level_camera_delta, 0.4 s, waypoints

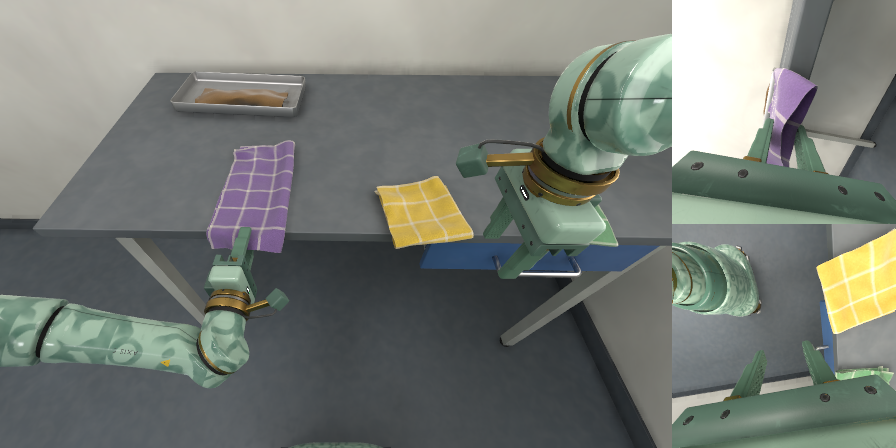R 215 331 215, -1 100 0, -1 0 100, 50. L -170 477 332, 2 5 100, 0 100 -5, 29. Base. Head 0 52. Camera 1325, 0 79 61, 100 0 0

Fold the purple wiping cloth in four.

R500499498500500500500 L501499499501500500513 B500500500 E500500
